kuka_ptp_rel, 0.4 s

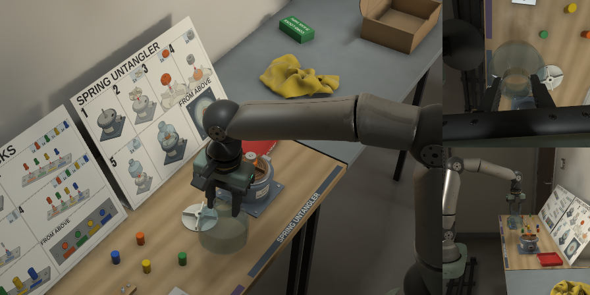R joints -26 6 -11 102 1 72 95, 454 121 164, 0 0 -100, 98 18 0, 43. Torso joints 354. Camera -45 836 1125, 42 -60 -68, -82 -58 0

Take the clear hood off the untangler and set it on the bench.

PTP_REL {A1 -0.23, A2 3.06, A3 -0.37, A4 6.48, A5 0.63, A6 -9.12, A7 9.48}
GRIP(32.9)
